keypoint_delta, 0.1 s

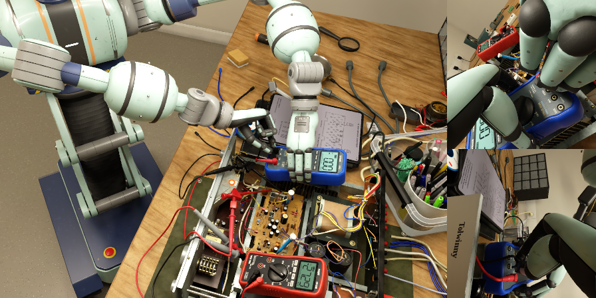R 152 727 645, 61 64 -47, 72 -20 66, 0, tips 11 38 124, 17 53 125, 6 45 63, -10 42 57. L 224 751 614, 26 96 -8, 26 1 97, 83, tips 14 5 125, 21 -93 125, 4 -94 125, -12 -94 122. Camera 879, 4 75 66, 100 -5 0

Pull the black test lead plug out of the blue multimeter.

R499492500500501500500501500t507516494i503484493m500500500r500500500 L501501499495500486504501516t501470502i499520500m500510499r500505500
